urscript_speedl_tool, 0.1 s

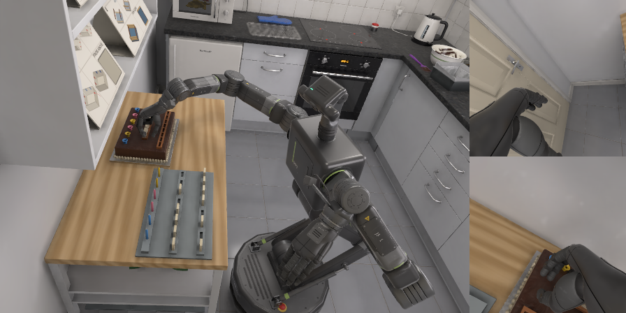R -245 866 1122, -4 98 -21, -100 -5 -5, 20, tips 15 29 125, 24 64 125, 7 64 125, -10 40 64, -22 39 59. L 253 740 492, 0 100 1, 75 0 66, 96, tips 15 12 123, 21 -106 124, 4 -106 125, -13 -107 122, -28 -104 102. Base. Camera 999, 8 64 76, 99 -12 0

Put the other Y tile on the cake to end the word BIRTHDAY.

speedl(in_tool([0.218, -0.091, 0.067, 0.00, 0.00, 0.00]), a=5) # right
rq_move(203) # right
set_thumb([0.000, 0.000, 0.000]) # right
set_index([0.000, 0.000, 0.000]) # right
set_middle([0.000, 0.000, 0.000]) # right
set_ring([0.000, 0.000, 0.000]) # right
set_little([0.000, 0.000, 0.000]) # right
speedl(in_tool([0.000, 0.000, 0.000, 0.00, 0.00, 0.00]), a=5) # left
rq_move(0) # left
set_thumb([0.000, 0.000, 0.000]) # left
set_index([0.000, 0.000, 0.000]) # left
set_middle([0.000, 0.000, 0.000]) # left
set_ring([0.000, 0.000, 0.000]) # left
set_little([0.000, 0.000, 0.000]) # left
set_base([0.000, 0.000, 0.00])
